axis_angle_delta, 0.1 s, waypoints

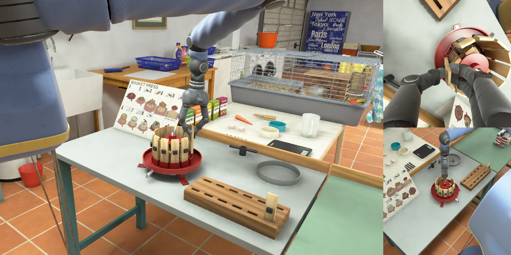R 699 18 979, -5 2 -100, -88 48 6, 4, tips 0 -13 176, 15 13 178, -15 13 177. Base. Camera -22 -906 1415, 58 74 -34, 80 -60 4

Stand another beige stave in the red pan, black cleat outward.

position: 0.0 0.1 -1.0; rotation: 0.38 -0.86 0.33 0.1; gripper: 0.0; thumb: 0.0 2.7 -1.4; index: 0.0 -2.1 -0.9; middle: 0.0 -2.0 -0.9
base: 0.0 0.0 0.0
